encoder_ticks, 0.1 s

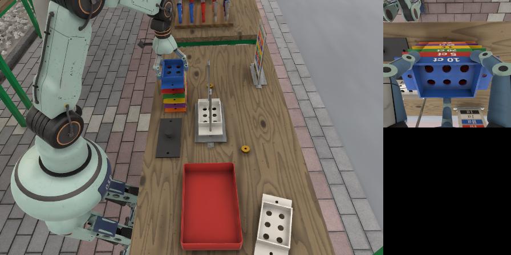R joints -56 16 102 -12 56 2, 261 384 153, 0 0 -100, 50 86 0, 112, tips 0 -61 147, 51 24 147, -65 37 146. Torso joints 157. Base. Camera 406 -568 823, -5 68 -73, 100 1 -5
1412,2235,3209,1917,2682,2074,112,0,-61,147,51,24,147,-65,37,146,157,0,0,2048

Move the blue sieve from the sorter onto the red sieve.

1408,2214,3188,1921,2723,2068,142,0,-79,146,71,39,146,-73,42,146,157,0,0,2048
